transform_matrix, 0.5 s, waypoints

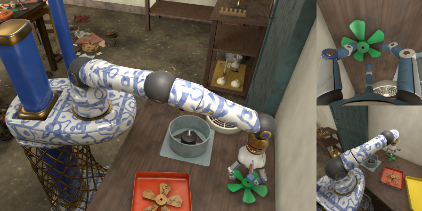R 661 -185 69, 0 0 -100, -73 68 0, 68, tips 0 -42 147, 36 21 146, -36 21 147. Base. Camera 404 -755 879, -8 74 -66, 99 10 0
matrix: -0.683 -0.731 0.004 0.661 -0.731 0.683 0.004 -0.185 -0.005 0.000 -1.000 0.069; gripper: 0.068; thumb: 0.000 -0.042 0.147; index: 0.036 0.021 0.146; middle: -0.036 0.021 0.147
base: 0.000 0.000 0.000

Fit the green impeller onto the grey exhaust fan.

matrix: -0.682 -0.731 0.005 0.676 -0.731 0.682 -0.009 -0.189 0.003 -0.010 -1.000 0.054; gripper: 0.054; thumb: 0.000 -0.033 0.147; index: 0.031 0.018 0.146; middle: -0.030 0.017 0.147
base: 0.001 0.000 0.000
